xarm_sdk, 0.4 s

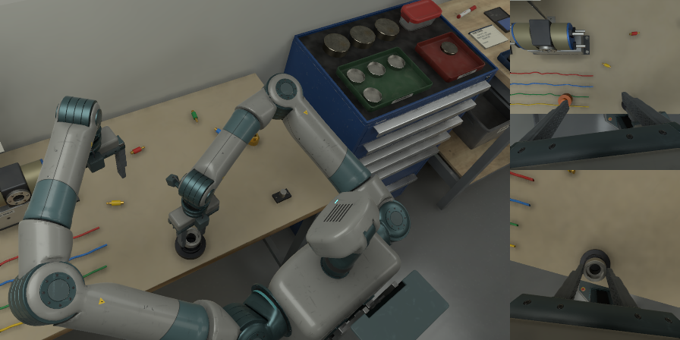R 394 141 69, 1 0 -100, 0 -100 0, 55. L 551 320 287, 0 0 -100, 0 -100 0, 128. Camera -69 527 1316, 35 -45 -82, -62 -77 15
right.set_servo_cartesian([393.9, 140.7, 68.8, -179.9, -0.3, 0.0])
right.set_gripper_position(368)
left.set_servo_cartesian([551.2, 320.4, 287.4, 179.9, 0.1, 0.0])
left.set_gripper_position(850)

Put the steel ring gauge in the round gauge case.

right.set_servo_cartesian([394.9, 140.4, 73.9, -179.9, 4.0, -0.1])
right.set_gripper_position(301)
left.set_servo_cartesian([551.4, 320.5, 287.1, 179.9, 0.0, 0.0])
